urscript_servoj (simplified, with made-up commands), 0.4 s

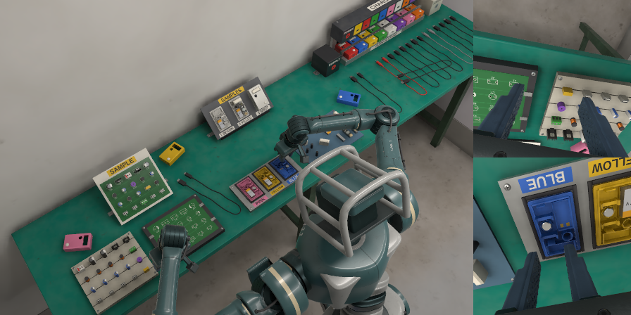R joints 89 46 -80 114 81 -93 67, 453 -171 79, 21 0 -98, 0 100 0, 27. L joints 125 90 -104 129 -91 101 -142, 344 392 133, 22 13 -97, -1 99 14, 60. Torso joints 264. Base. Camera -282 543 1474, 49 -33 -81, -60 -80 -3
right: servoj([1.5503, 0.8087, -1.4024, 1.9922, 1.4224, -1.6290, 1.1637])
right: rq_move(192)
left: servoj([2.1828, 1.5637, -1.8176, 2.2522, -1.5830, 1.7665, -2.4870])
left: rq_move(115)
set_torso([0.264])
set_base([0.000, 0.000, 0.0000])

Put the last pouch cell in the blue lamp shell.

right: servoj([1.5429, 0.9141, -1.3806, 1.6559, 1.6430, -1.8192, 0.7329])
set_base([0.000, 0.000, -0.0001])
